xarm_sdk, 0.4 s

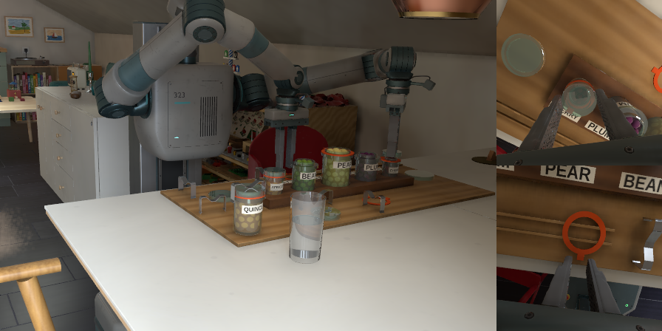R 359 185 795, 0 0 -100, 1 -100 0, 24. L 551 427 856, 0 0 -100, 65 -76 0, 55. Base. Camera 1633 -708 1171, -83 50 -24, 51 86 3
right.set_servo_cartesian([359.5, 184.8, 795.2, -180.0, 0.1, 0.5])
right.set_gripper_position(160)
left.set_servo_cartesian([550.7, 426.8, 856.1, 179.9, -0.1, 40.4])
left.set_gripper_position(364)
base.move(0.0, 0.0, 0.0)

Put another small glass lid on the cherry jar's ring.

right.set_servo_cartesian([358.6, 184.2, 776.1, -180.0, 0.0, 0.5])
left.set_servo_cartesian([551.0, 426.7, 843.4, 179.9, -0.1, 40.4])
left.set_gripper_position(298)
base.move(-0.2, 0.0, 0.0)
